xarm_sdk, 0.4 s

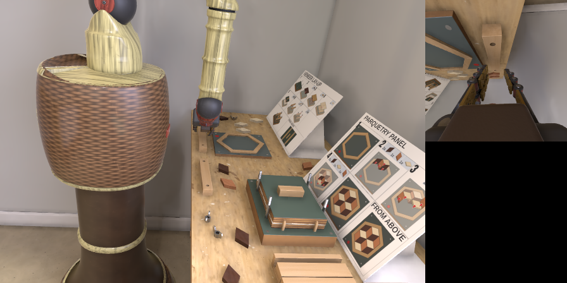R 313 196 66, -6 78 -62, -100 -7 0, 40. Base. Camera 326 -933 556, 3 90 -43, 99 2 10
arm.set_servo_cartesian([313.0, 195.8, 65.7, -179.9, 51.5, -85.8])
arm.set_gripper_position(260)
base.move(0.0, 0.0, 0.0)

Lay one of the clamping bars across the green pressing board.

arm.set_servo_cartesian([313.2, 194.0, 65.4, -180.0, 51.4, -85.8])
